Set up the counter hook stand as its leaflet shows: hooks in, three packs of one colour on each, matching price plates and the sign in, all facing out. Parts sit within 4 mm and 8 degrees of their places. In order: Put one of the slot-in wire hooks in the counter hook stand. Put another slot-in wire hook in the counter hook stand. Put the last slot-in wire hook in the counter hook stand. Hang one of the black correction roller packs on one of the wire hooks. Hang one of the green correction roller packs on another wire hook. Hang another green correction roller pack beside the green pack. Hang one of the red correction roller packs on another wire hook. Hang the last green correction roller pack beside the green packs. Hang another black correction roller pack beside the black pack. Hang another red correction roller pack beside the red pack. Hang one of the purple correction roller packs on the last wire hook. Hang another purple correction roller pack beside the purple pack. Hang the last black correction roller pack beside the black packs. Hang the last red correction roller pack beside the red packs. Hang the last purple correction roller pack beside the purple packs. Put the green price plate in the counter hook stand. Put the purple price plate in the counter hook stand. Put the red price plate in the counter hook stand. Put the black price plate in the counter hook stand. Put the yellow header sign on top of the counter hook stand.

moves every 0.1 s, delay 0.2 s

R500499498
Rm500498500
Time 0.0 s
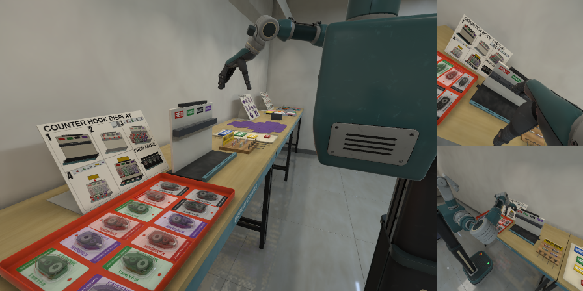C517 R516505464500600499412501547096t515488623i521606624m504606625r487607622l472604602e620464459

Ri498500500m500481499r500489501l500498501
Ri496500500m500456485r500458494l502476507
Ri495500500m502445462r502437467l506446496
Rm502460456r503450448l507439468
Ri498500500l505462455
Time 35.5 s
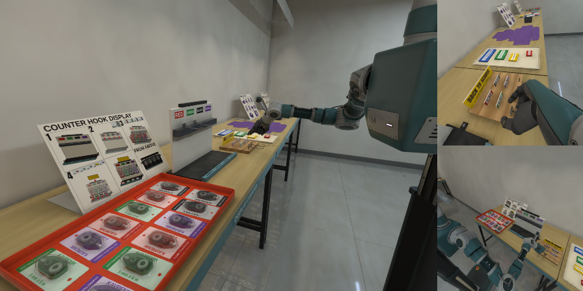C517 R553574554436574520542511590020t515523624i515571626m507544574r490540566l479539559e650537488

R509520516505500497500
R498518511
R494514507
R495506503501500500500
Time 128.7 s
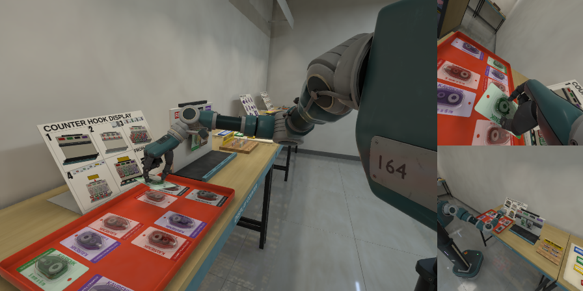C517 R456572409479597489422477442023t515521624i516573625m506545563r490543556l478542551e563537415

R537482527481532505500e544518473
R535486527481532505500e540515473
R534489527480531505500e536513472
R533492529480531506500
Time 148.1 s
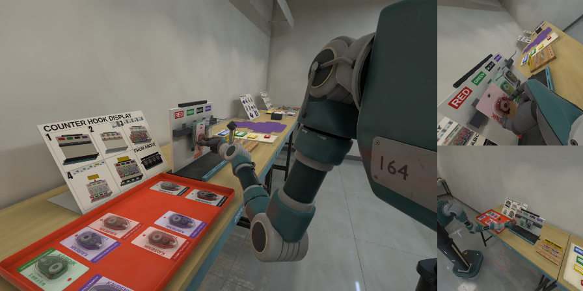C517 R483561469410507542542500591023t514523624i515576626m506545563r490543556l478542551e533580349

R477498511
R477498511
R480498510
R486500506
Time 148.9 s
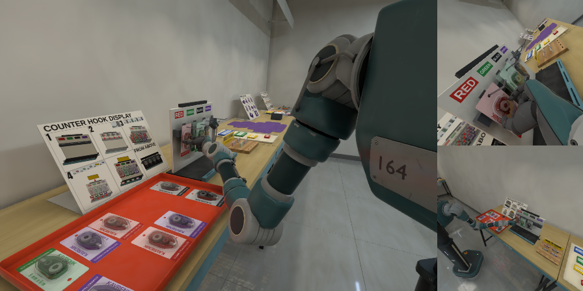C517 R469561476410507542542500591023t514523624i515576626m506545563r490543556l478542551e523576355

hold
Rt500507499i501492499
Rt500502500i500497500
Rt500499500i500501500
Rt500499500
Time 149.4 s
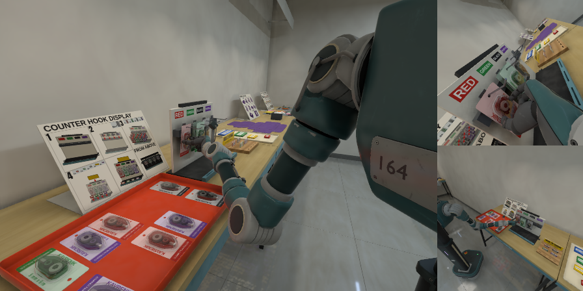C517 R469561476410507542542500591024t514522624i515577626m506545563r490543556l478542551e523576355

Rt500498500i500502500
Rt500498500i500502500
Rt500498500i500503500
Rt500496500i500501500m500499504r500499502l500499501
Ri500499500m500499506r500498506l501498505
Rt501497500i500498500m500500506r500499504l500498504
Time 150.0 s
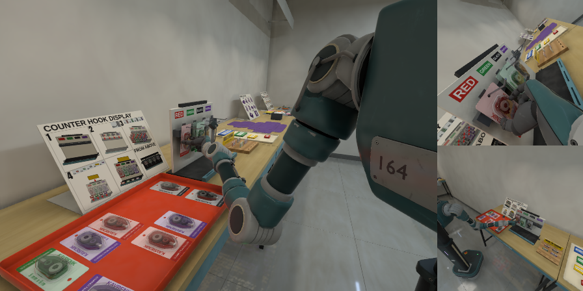C517 R469561476410507542542500591029t514519624i515580626m506545563r490543556l478542551e523576355

Rm500500506r500497504l501498504
Rm500499505r500498504l501499504
Rm500499504
R503499498l500500503
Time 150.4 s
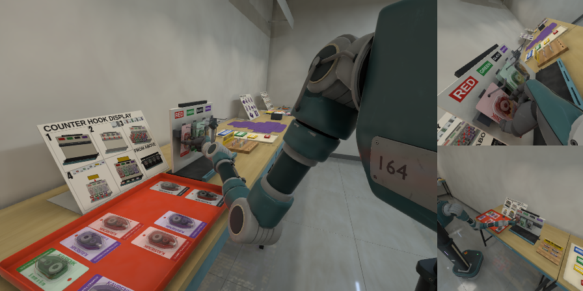C517 R469561476410507542542500591031t515516624i515578626m506544571r490540562l478539556e523576355

R511500494m500500501r500501502
R522500489m500500501
R534500482
R542500478t500498500i500501500
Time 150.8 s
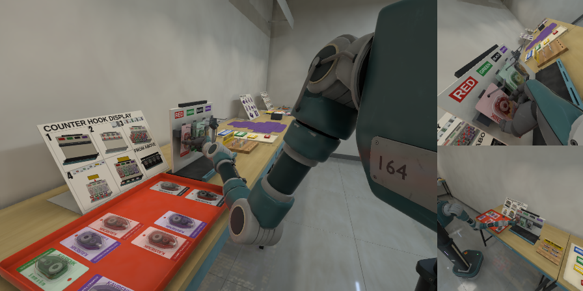C517 R471562475410507542542500591030t515516624i515578626m506544574r490540565l478539559e526577353

R541501475501498499500
R532501474502495497500
R516502472503490493500i500501500
R500503471504486490500
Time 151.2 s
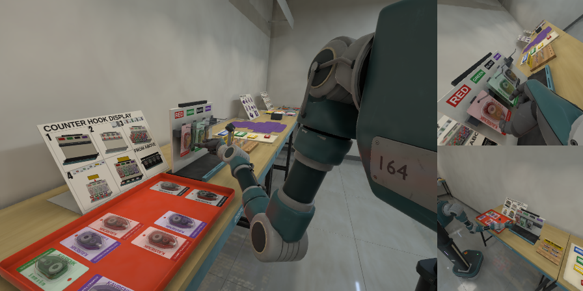C517 R485562468409507542542499591032t515515624i515579626m506544574r490540566l478539559e537581347

R485503469505481486500
R474503466506477483500
R467503463508474482500
R465504460510473482500
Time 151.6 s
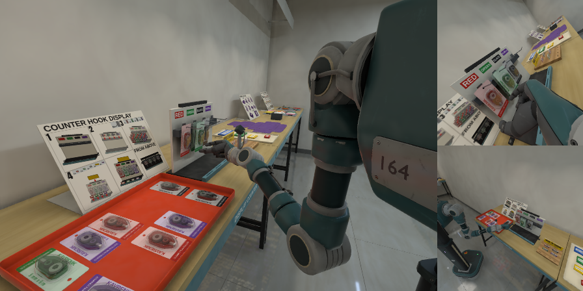C517 R486564453405521522520488597033t515514624i515580626m506544574r490540566l478539559e562582348

R464504459512473483500
R463504458513472484500
R462504458514472485500
R463504457516472486500
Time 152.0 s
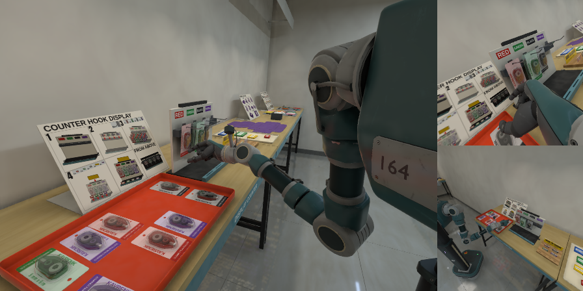C517 R472567435410543492479473594033t515514624i515580626m506544574r490540566l478539559e578576361

R463505457518472489500
R464505457519472491500
R465504457520472492500e492477547
R465503457521472493500e483477546
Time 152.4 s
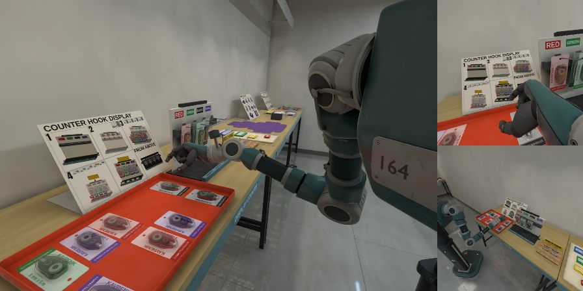C517 R459571417426562472441461570033t515514624i515580626m506544574r490540566l478539559e581568380

R465504457521471495500e476476546
R465504457521471495500
R466503456521471495500
R466502454522471496500
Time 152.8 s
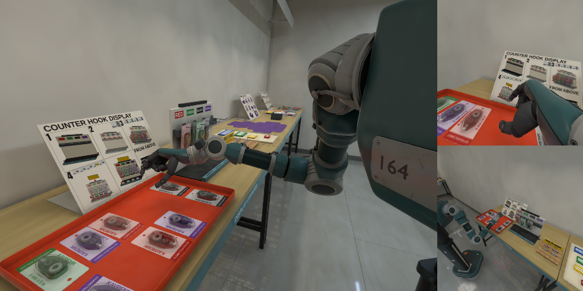C517 R447574399444576466417452528033t515514624i515580626m506544574r490540566l478539559e572559397

R466503453521471496500
R467503453521472495500
R468503453521472495500
R469503453521472496500e437487503
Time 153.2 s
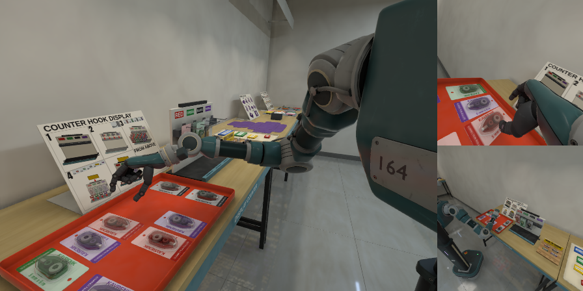C517 R435577380462588472413456479033t515514624i515580626m506544574r490540566l478539559e552549409

R470503453521472496500e435495491
R472502453520472495500e435499481
R474502455519473495500e437500474
R477503457518476496500
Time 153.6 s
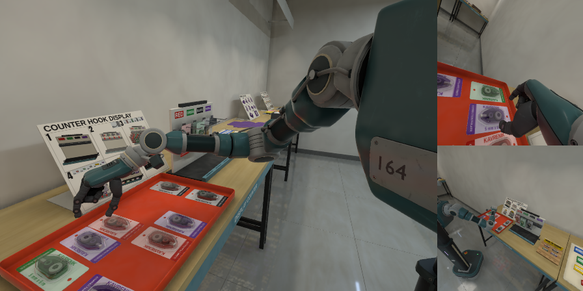C517 R424580361477596488428474436033t515514624i515580626m506544574r490540566l478539559e526546405

R482506464515480497500
R487508473511485497500
R493512485506491498500
R497514493
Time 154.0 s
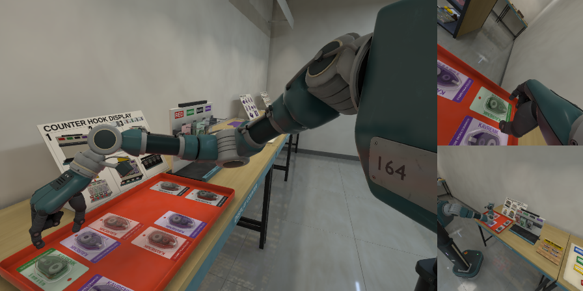C517 R416583345483598505452496413033t515514624i515580626m506544574r490540566l478539559e507546394

R500510498
hold
R501499499
hold
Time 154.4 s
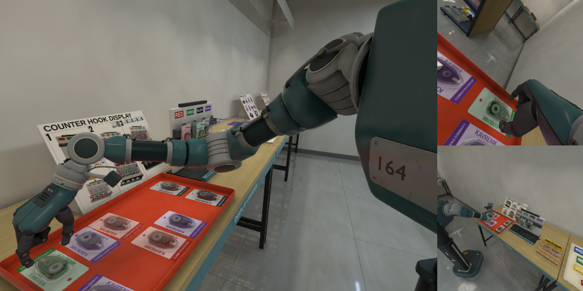C517 R414587343484598507456500410033t515514624i515580626m506544574r490540566l478539559e505547391

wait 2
R501505499
R501511499
R502516499
R501515499
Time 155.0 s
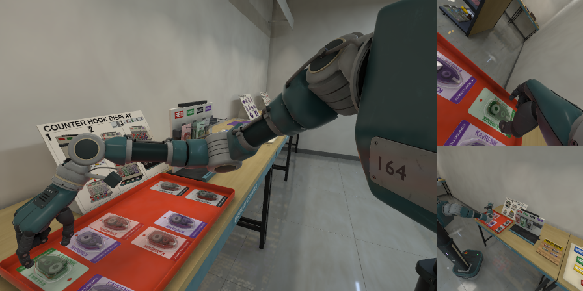C517 R414589343484598507456499410033t515514624i515580626m506544574r490540566l478539559e506548391

R501514499
R501512499
R502507499
hold
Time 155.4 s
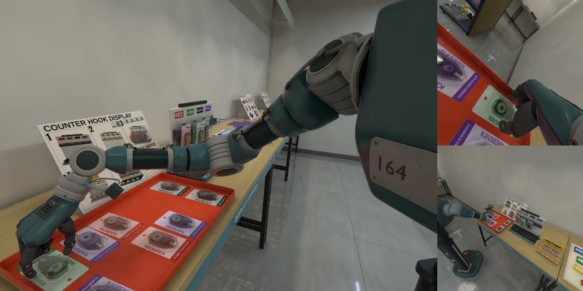C517 R414595343484598507456499410033t515514624i515580626m506544574r490540566l478539559e507550389

hold
Rt500503500i500497500
Rt500505500i500495500
Rt500505500i500495500
Rt500505500i500494500
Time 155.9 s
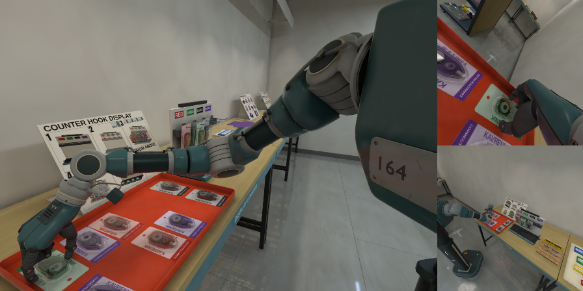C517 R414596343484598507456499410031t515515624i515578626m506544574r490540566l478539559e507550389

Rt500504500i500494500
Rt500501500i500497500
Rt501508498i501491498m500500499r500500499l501500499
Rt501516497i502484496m500500497r500500497l501500497
Rt502521495i503480494
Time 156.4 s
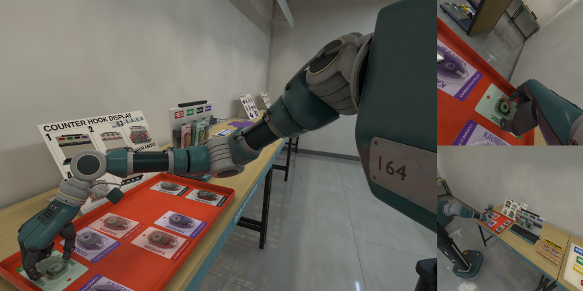C517 R414596343484598507456499410025t515518625i515573626m506544574r490540566l479539559e507550389

Ri503481495m500500497r500500497l501500497
Rt501522495i502480495m500500497r500500497l501501497
Rm500500497
Rm500500497r500500497l500500498
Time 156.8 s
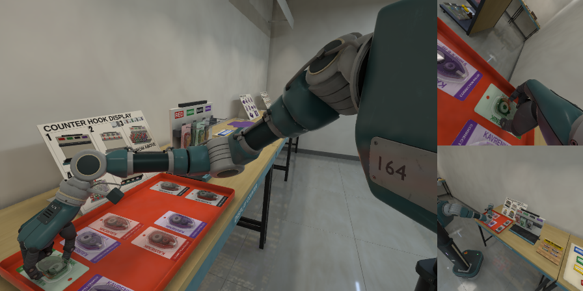C517 R414596343484598507456499410023t515519624i515572625m507544570r490540562l479539555e507550389

R501498499t502521495i503480495m500500497l500500498
R501489499m500500497r500501497
R502479500
R506471503498503501500m500500497l500501499
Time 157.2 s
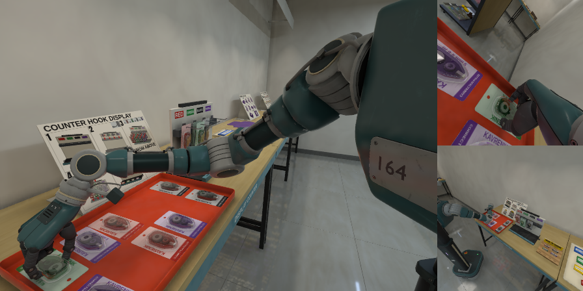C517 R414595342484598507456499410023t515520624i514572625m507544566r490540558l479540553e507550390

R511470507495507502500
R520473515490512505500m500501498r499501499l500501499
R527476521485517507500
R533479525483521507500e558491537
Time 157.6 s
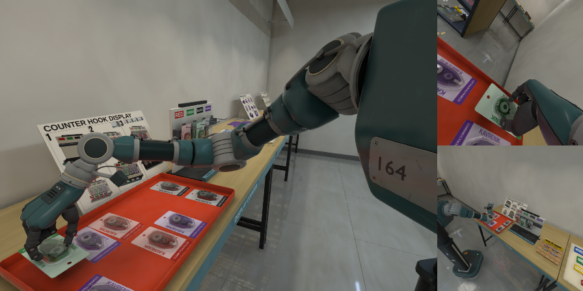C517 R418584346481598502448492415023t515520624i515572625m507544563r490541557l479541552e512547397

R534479526482522508500t501521495r500501499l500501499e561484535
R534480525481522508500e562486527
R533482524481521507500e563505508
R533483526481521506500e564526488
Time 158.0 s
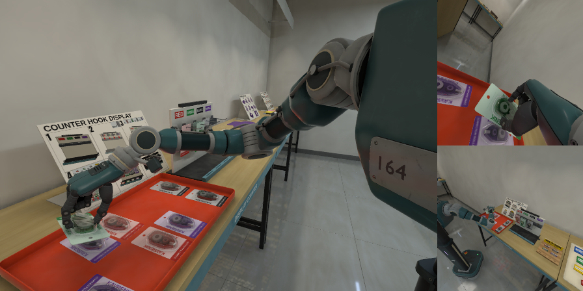C517 R430575356469594484428466439024t515520624i515572625m507545563r490542556l478542551e537542411

R536484533479523505500e568532476
R539484539478525505500
R541485543477526504500
R541486544477525503500
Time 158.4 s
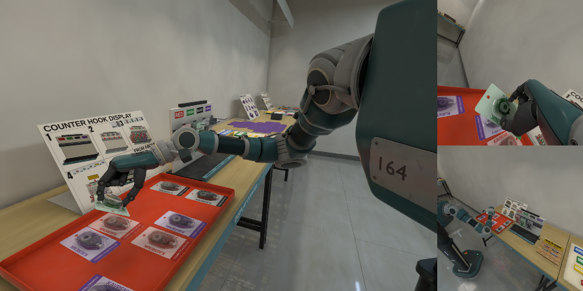C517 R442568366457586470418450472024t515520624i515572625m507545563r490542556l478542551e557550408

R539488546476524502500
R538490547476523501500
R536492549476521500500
R536494550475521499500
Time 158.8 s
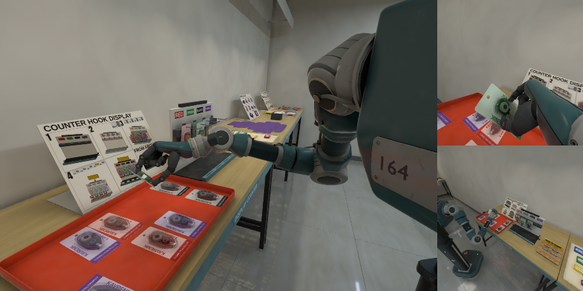C517 R458561387441571460419446524024t515520624i515572625m507545563r490542556l478542551e585557392

R534495552475520499500
R534496552476520499500
R532496552478520501500
R532498553479521502500
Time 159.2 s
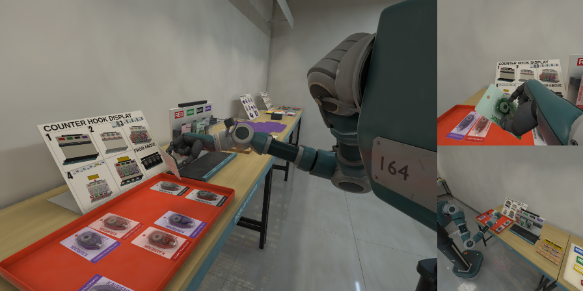C517 R471558409431557456430463561024t515520624i515572625m507545563r490542556l478542551e596557385

R531498553481522504500
R531499553484522506500
R530500553486523507500
R529501553488525508500
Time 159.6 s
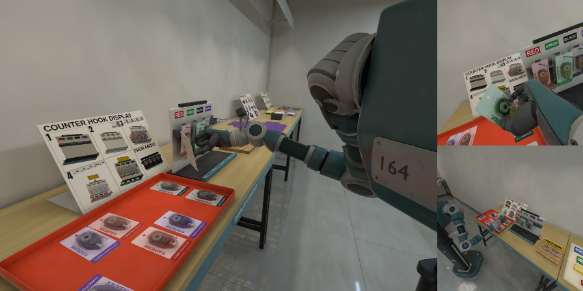C517 R483556432417543465454481587024t515520624i515572625m507545563r490542556l478542551e599558380

R527502552491526510500e492511491
R526504552493527511500e482518489
R524505552495528512500
R522505550497529512500
